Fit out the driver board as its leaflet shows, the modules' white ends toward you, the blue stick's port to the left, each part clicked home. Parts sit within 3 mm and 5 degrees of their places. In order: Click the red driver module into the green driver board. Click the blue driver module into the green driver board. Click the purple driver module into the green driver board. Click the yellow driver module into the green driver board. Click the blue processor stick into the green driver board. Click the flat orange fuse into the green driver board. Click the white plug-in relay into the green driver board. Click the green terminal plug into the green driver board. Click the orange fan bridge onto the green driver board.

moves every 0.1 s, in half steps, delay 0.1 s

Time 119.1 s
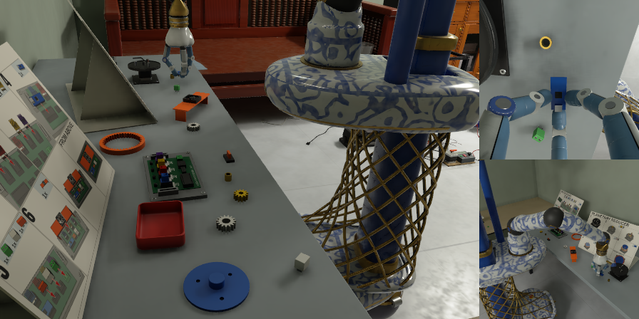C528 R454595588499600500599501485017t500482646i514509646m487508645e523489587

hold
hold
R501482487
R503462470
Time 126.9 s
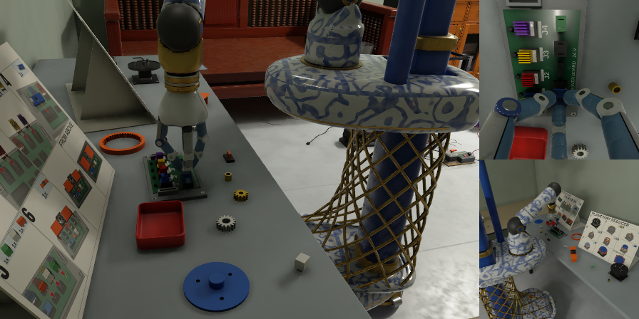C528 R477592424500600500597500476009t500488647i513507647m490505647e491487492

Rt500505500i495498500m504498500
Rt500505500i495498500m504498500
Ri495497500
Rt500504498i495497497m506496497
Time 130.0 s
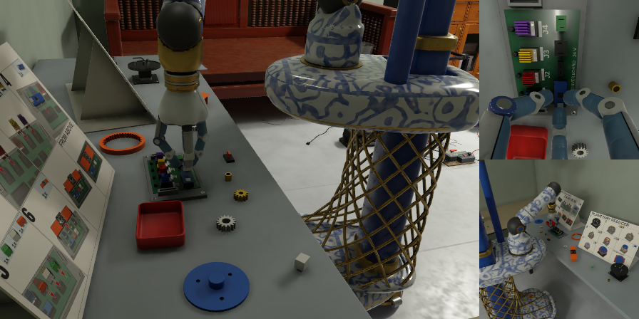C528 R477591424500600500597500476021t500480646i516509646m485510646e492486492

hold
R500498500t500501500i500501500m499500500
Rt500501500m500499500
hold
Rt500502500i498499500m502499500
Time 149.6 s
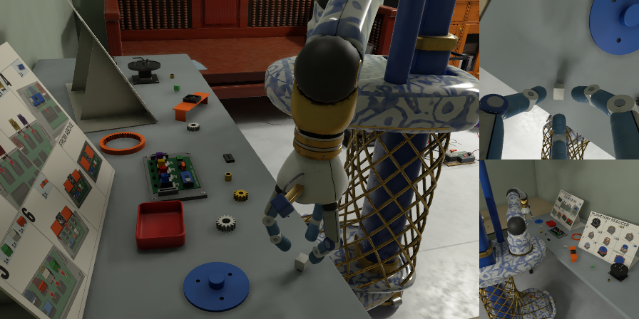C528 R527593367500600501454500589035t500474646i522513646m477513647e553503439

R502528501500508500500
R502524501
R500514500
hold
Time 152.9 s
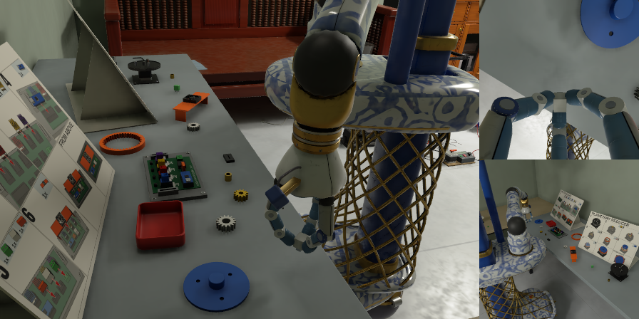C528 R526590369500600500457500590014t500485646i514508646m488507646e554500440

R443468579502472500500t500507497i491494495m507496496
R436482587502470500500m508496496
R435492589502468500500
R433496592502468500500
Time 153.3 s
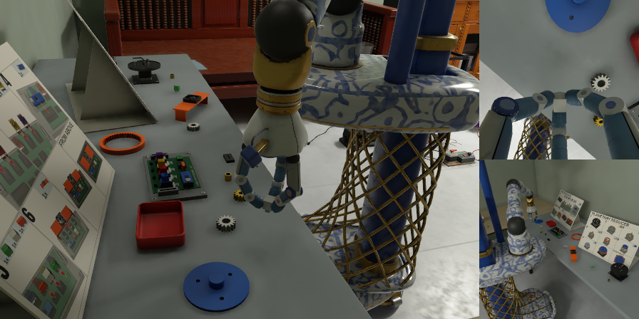C528 R514585386500600500440500580014t500486646i514508646m488507646e550485447

R432498592502468500500
R433500592502468500500
R433498592502468500500
R435498589502468500500
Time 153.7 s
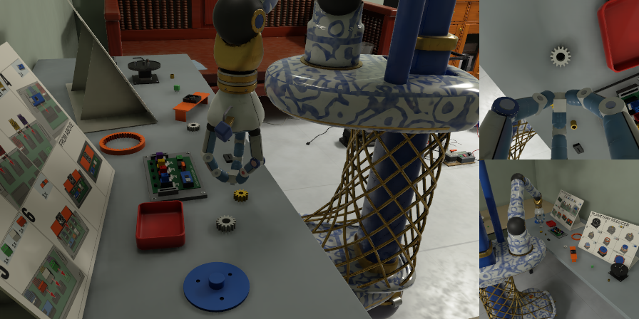C528 R500585405499600500423500563014t500486646i514508646m488507646e542475455

R433498590502468500500
R435500589502470500500
R435502589502470500500
R438504585502470500500
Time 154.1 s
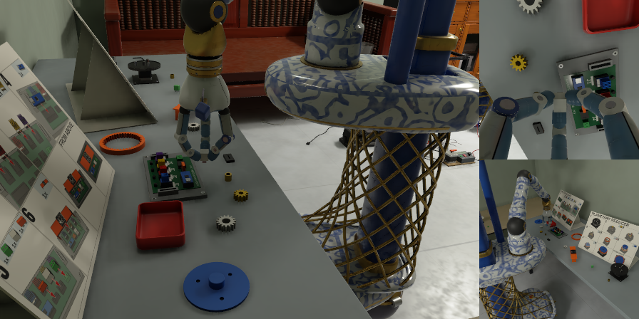C528 R485585424499600500410499544014t500486646i514508646m488507646e532469464

R446512575502472500500
R457526560502476500500
R472534538500484500500
R488534517
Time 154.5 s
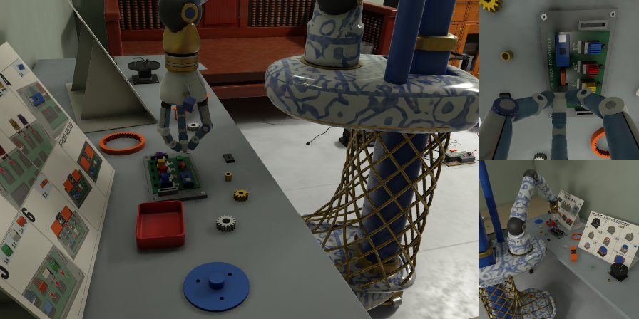C528 R475589438499600501403499526014t500486646i514508646m488507646e523468471

R497524505
hold
R500502500
hold
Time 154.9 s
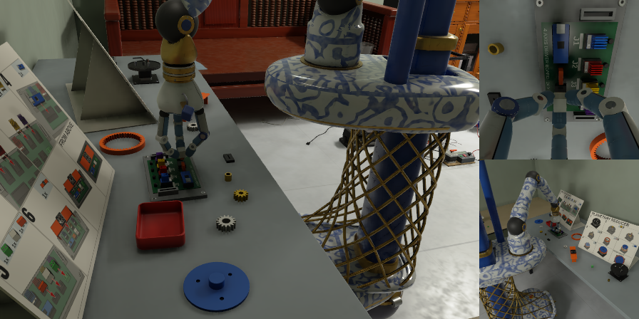C528 R474593439499600501403499525014t500486646i514508646m488507646e520470471

hold
R500506500
R500514498498500499500
R498512499
R498508500
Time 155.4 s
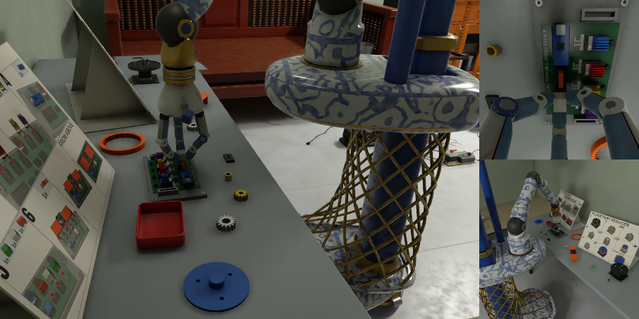C528 R474595439500600500403500525014t500486646i514508646m488507646e519471470

R500506500
R502508500
R500506500
hold
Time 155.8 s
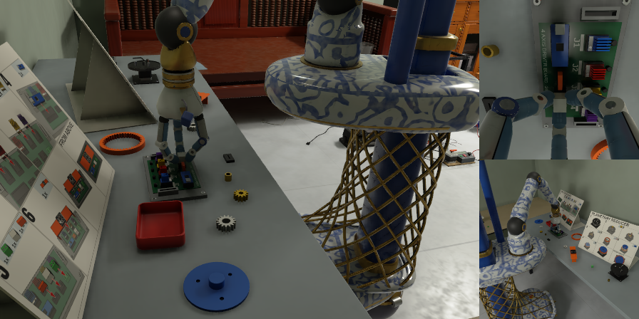C528 R474596439500600500403500525014t500486646i514508646m488507646e518472470

hold
R500506500495500497500
R500510502491500496500t501507497i490493495m507496497
R500514502489500496500
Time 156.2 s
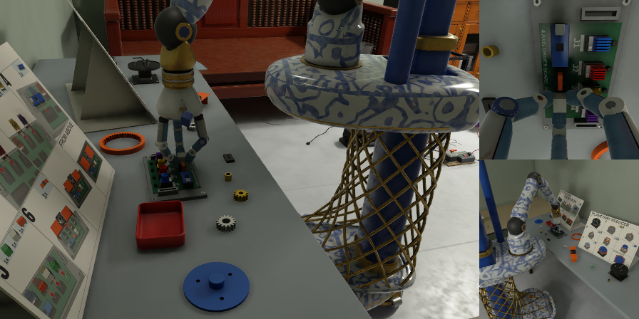C528 R474596439501600498403501525014t500486646i514508646m488507646e517472471

R500516502491500498500
R500520502493500497500t501507497i491494495m506497497
R500520502495500497500
R502518500
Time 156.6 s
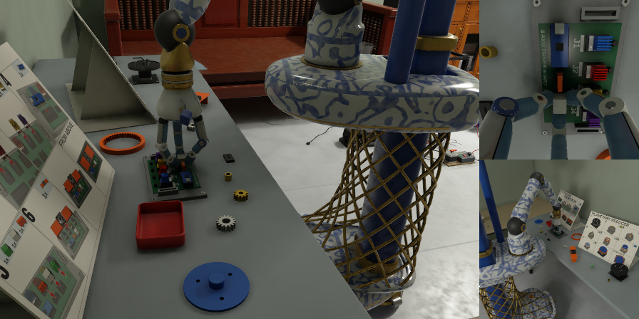C528 R473598439502600492403504525013t500486646i514508645m489507645e514472474

R502516500i491495496m507496497
R502512500502500500500
R501506498504500499500
R501500498506500501500
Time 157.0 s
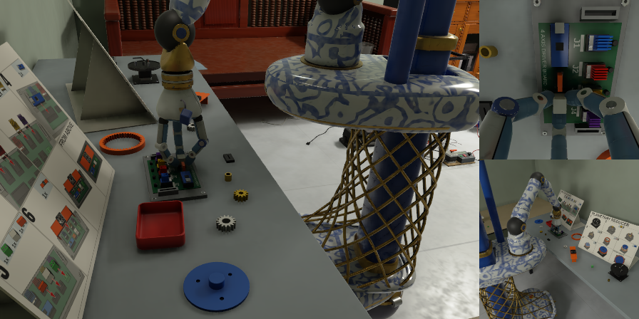C528 R473598440502600491403504525013t500486646i514508645m489507644e513472475

R501498498506500501500
R501498498
hold
Rm509495496
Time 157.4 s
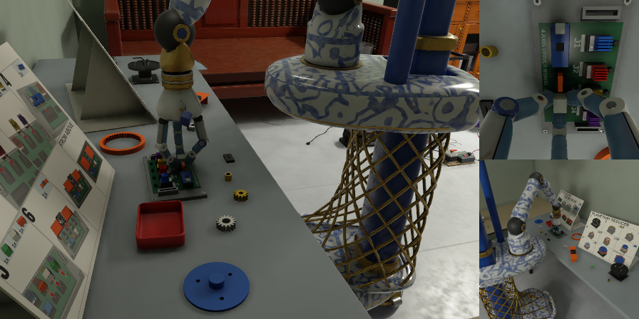C528 R473597439502600494403503525013t500486646i514509646m488507645e515472473

hold
Rt500505498i494495497m507496497
Rt500502499i498498499m502499499
Rt500499500i501500500m499500500
Rt500499500i501501500m499501500
Rt500498500i502501500m498501500
Rt500498500i502501500m498501500
R500500500t500496500i504502500m496502500
Ri505502500
Rm496502500
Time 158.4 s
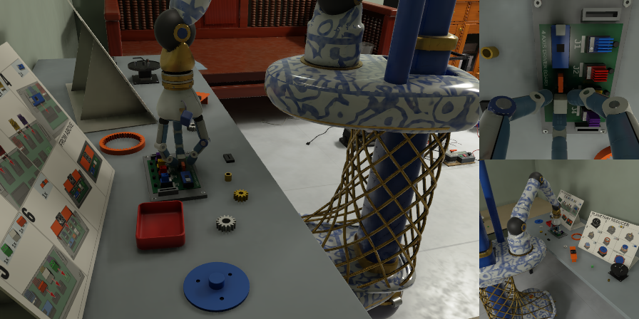C528 R474597439502600494403503525021t500481646i517511645m485509646e515472473

Ri503502500
R500498500i502501500
R500490500
R500480500i501501501
R500470500t500499500i499500501
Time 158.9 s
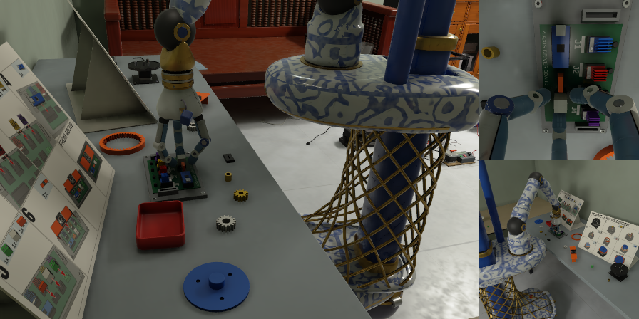C528 R474597439502600494403503525027t500480646i520512645m482511645e515472473

R500468500t500498500i498499501m499500501
R500478500i499499500
hold
hold
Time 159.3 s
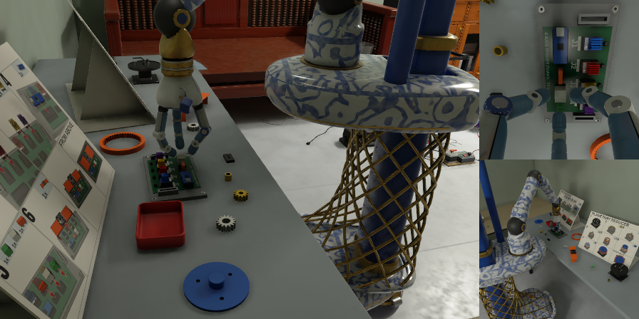C528 R474591439501600494403503525028t500479646i519512646m481511646e517469475

Rt500499500
R501498504500502500500t500497500i502501500m498501500
R499490515496510507500
R496482528489520513500
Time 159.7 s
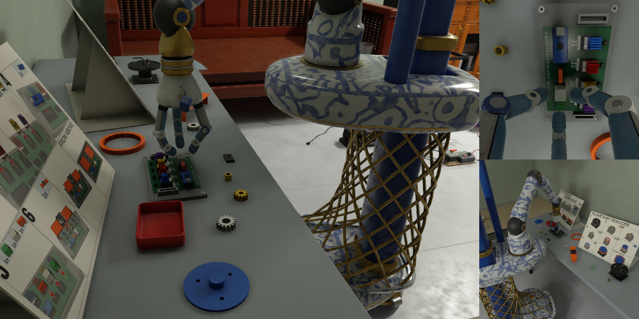C528 R474591440501600494403503526030t500476646i520512646m480511646e518468475

R495476555484534518500
R492476580481546523500
R491482599482550521500
R487490608488550517500
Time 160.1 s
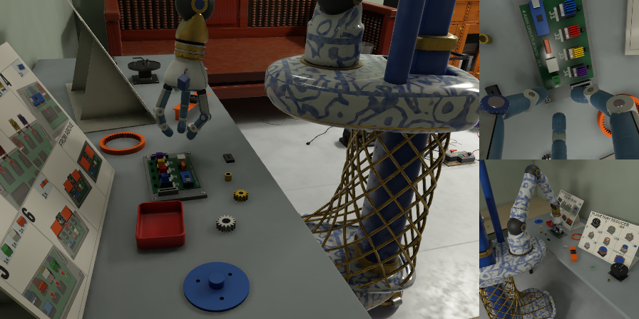C528 R472586452484597484414494551033t500475646i521512646m479512646e522459484

R483496611491548513500
R485498608492548510500
R485500610492548508500
R485502608494548508500
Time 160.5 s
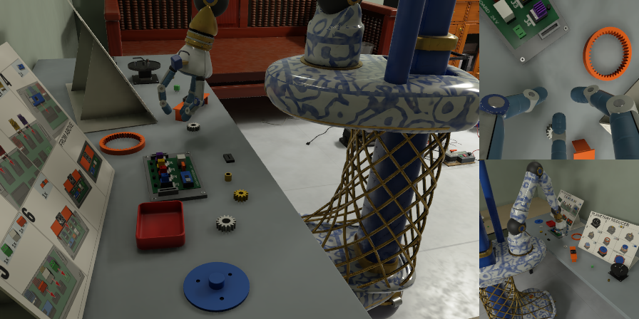C528 R468585475470594485438492578033t500475646i521512646m479512646e521454498

R485500610493548506500
R485500608493548504500
R485500608492550500500
R483500609493550497500
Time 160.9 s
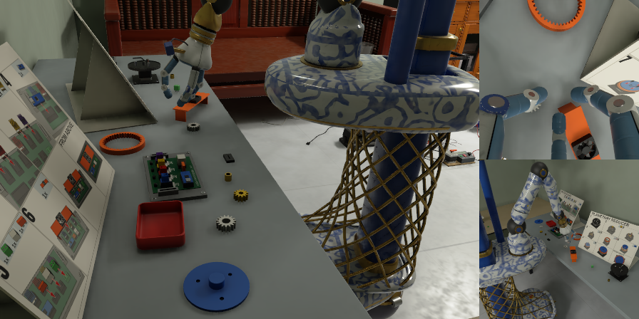C528 R464585499462592492469496595033t500475646i521512646m479512646e518452514

R483500609495550495500
R483500609495548495500
R483500609494548491500
R483500609493548489500
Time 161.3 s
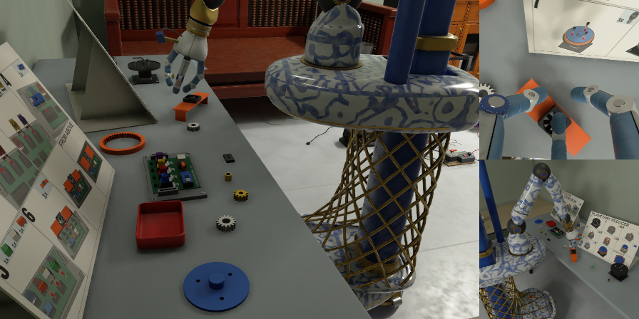C528 R460585522464593500505502600033t500475646i521512646m479512646e517452524

R480498607493546487500
R481500609495546487500
R480502607494546485500
R481506603493546481500
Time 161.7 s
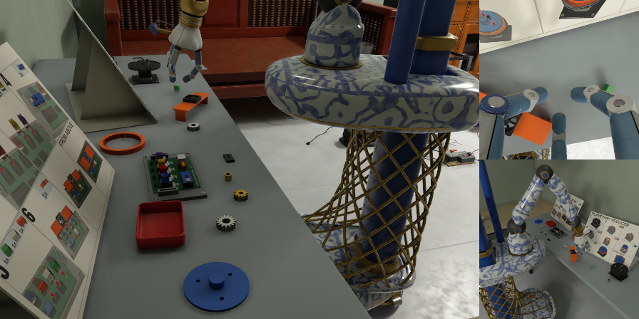C528 R457585546474596505538505592033t500475646i521512646m479512646e513455524

R483516592490548476500
R484526578489546472500
R489526556492534475500
R494522534493522481500
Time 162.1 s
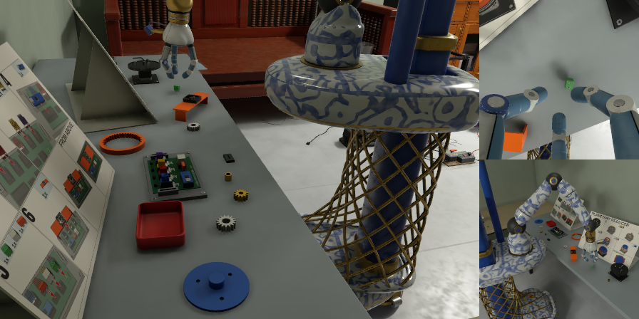C528 R454589564494600502567503575033t500475646i521513646m479512646e500466523

R499512515498512490500
hold
hold
hold
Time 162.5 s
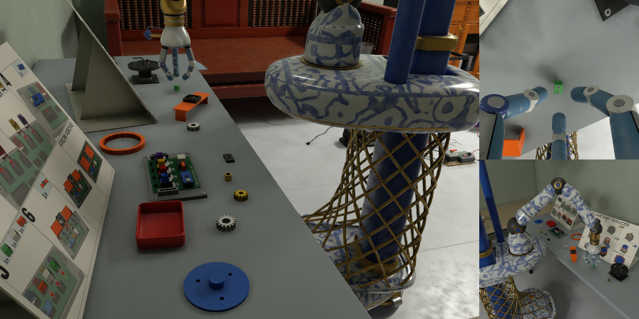C528 R454591567500600501572499569033t500475646i521513646m479512646e495473524

hold
R498510499498504500500
R496522499498510500500
R496530499500510500500
R496530499500506500500
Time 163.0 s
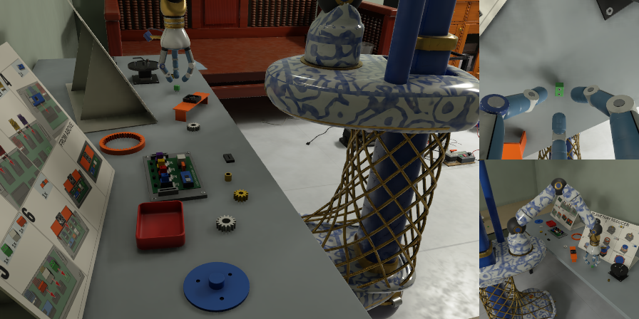C528 R453594566500600500574500567033t500475646i521513646m479512646e494474525

R498526500
R500522500
R502512500
hold
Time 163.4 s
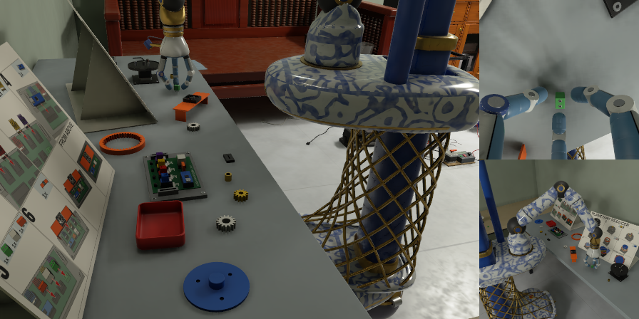C528 R453599566500600500576500565033t500475646i521513646m479512646e491478526

R500500500
hold
Rt500502500i499499500m502499500
Rt500504500i497498500m504498500
hold
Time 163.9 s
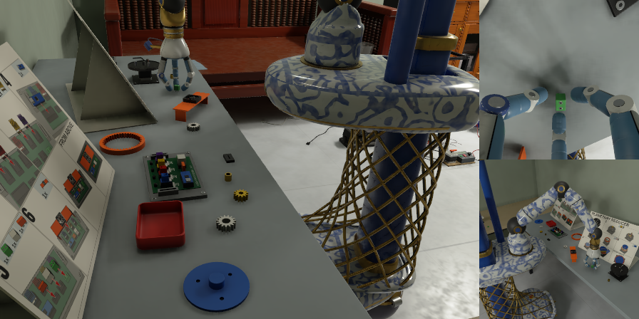C528 R453600566500600500576500565031t500476646i521512646m480512646e491478526

Rt500504500i497498500m504498500
Rt500504500i497498500m504498500
Rt500504500i497498500m504498500
Rt500504500i497498500m504497500
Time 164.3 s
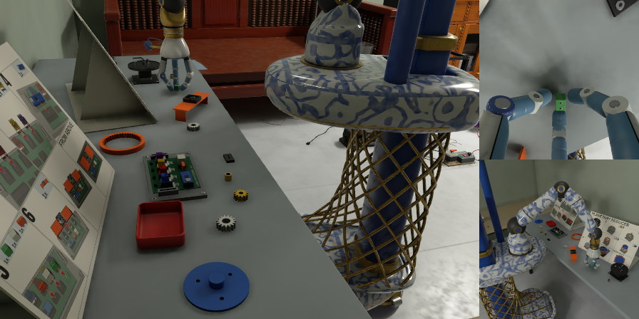C528 R453600566500600500576500565021t500482646i517510646m484509647e491478526

Rt500504500i496498500m504497500
Rt500504500m504497500
Rt500504500i496498500m505498500
Rt500500499i499500500m502499499
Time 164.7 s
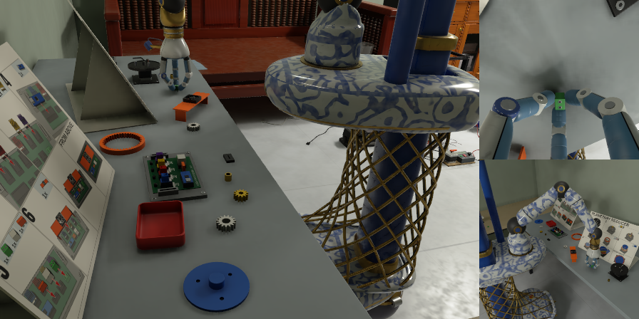C528 R453600566500600500576500565013t500486646i514508647m488506647e491478526

Rt500503498i495497497m505497496
Rt500506497i491495495m509495494
Rt500505498i494496496m505497497
Rm502499499
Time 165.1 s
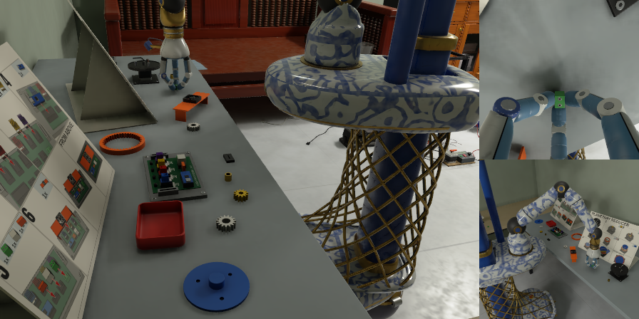C528 R453600566500600500576500565007t500487646i512508646m492504644e491478526

Ri496495497
R500498500i497495498m501500500
R500486500
R500474500
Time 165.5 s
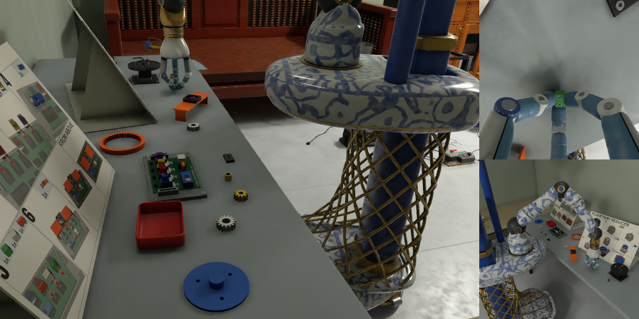C528 R453599566500600500576500565007t500488645i511507645m492504645e491478526

R500470500
R500472500
R500484502
Ri496494497
